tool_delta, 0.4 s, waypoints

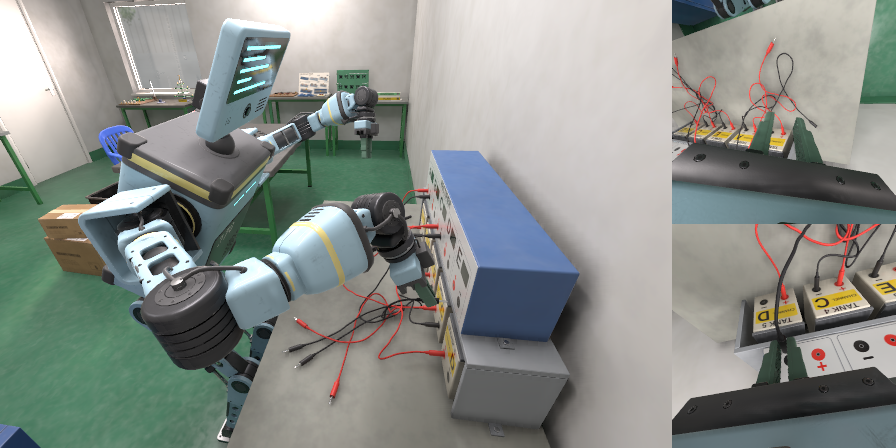R 169 430 446, 51 86 -7, 14 0 99, 10. L 107 374 1148, 0 94 -34, 50 30 82, 28. Base. Camera 1444, -1 51 86, 100 3 0

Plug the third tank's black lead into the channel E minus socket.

R483500512500498500490 L500500500
